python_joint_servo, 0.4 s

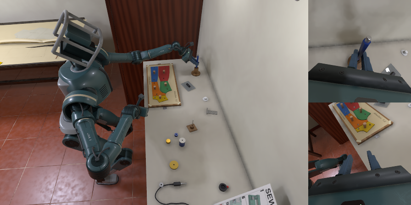R joints 83 72 -91 143 -100 39 5, 336 -97 103, 27 69 -67, 93 -38 -1, 44. L joints 62 28 -25 50 -124 57 -24, 752 322 96, 74 -27 -61, -35 -94 -1, 12. Torso joints 258. Base. Camera 385 -896 979, 2 69 -72, 100 -7 -5
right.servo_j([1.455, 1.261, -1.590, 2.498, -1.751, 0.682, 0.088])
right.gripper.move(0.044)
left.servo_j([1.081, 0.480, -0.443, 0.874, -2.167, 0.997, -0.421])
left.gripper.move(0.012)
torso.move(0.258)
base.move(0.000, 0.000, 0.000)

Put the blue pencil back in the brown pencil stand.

left.servo_j([1.047, 0.473, -0.445, 0.854, -2.155, 0.951, -0.448])
left.gripper.move(0.000)
